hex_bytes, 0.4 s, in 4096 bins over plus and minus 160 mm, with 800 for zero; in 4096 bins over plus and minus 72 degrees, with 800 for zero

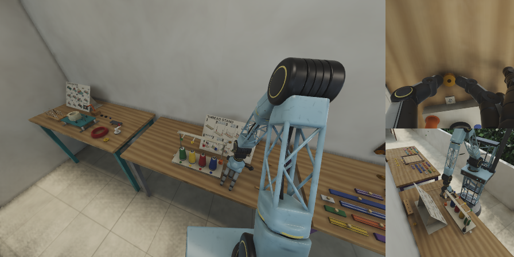R 281 825 498, -1 100 0, -58 -1 -82, 23, tips 0 -25 175, 30 111 167, 0 21 177, -30 111 168. Base. Camera 827, 0 64 77, 100 0 0

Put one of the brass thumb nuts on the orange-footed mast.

7FE7FC6668068077CCF548008DC7988007928448006C1740800785845800800800
